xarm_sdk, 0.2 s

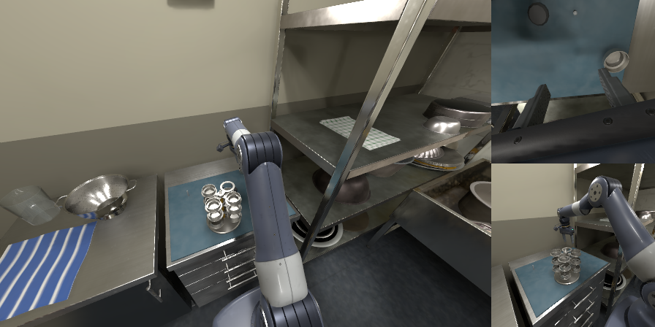R 643 -116 154, 2 -19 -98, 98 20 -2, 69. Base. Camera 22 121 671, 73 -30 -61, -38 -93 0
arm.set_servo_cartesian([642.9, -116.0, 154.1, -178.9, 10.8, 101.6])
arm.set_gripper_position(531)
base.move(0.0, 0.0, 0.0)

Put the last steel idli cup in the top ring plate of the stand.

arm.set_servo_cartesian([686.6, -136.8, 126.0, -179.5, 14.9, 105.4])
base.move(0.2, 0.0, 0.0)
